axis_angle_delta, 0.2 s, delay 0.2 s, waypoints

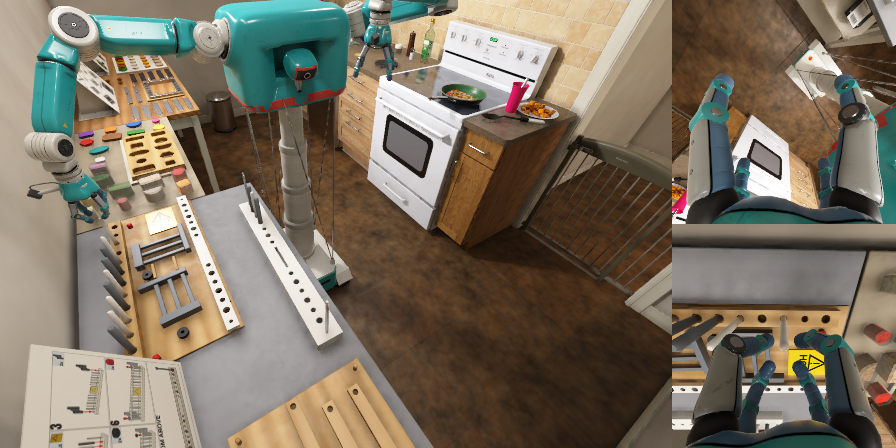R 224 -732 160, -1 0 -100, -70 71 1, 33, tips 0 -24 123, 24 0 123, 0 23 123, -23 0 123. L 330 151 445, 0 0 -100, 0 -100 0, 126, tips 0 73 123, 73 0 123, 0 -73 123, -73 0 123. Base. Camera 1138 -526 764, -60 41 -69, 54 84 3

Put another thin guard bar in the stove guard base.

right position: 0.0 0.1 -0.7; rotation: -0.98 -0.18 -0.02 0.1; gripper: 2.3; thumb: 0.0 0.8 0.0; index: -0.8 0.0 0.0; middle: 0.0 -0.8 0.0; ring: 0.8 0.0 0.0
left position: 0.0 -0.1 0.0; rotation: -0.51 -0.04 -0.86 0.1
base: 0.0 0.0 0.0
